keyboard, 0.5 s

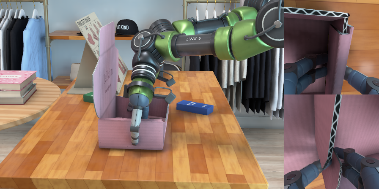R -23 384 1226, -38 89 -27, 3 -28 -96, 0, tips 0 -7 144, 12 10 147, -12 5 145. L -15 392 994, -11 99 -10, -12 -11 -99, 5, tips 0 9 141, 12 -12 144, -12 -12 143. Base. Camera 422, 0 27 96, 100 0 0

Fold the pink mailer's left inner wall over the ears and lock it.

L> r1 s3 i6 l1 x5 thumb 0 -1 0 index 0 3 0 middle 0 4 -1
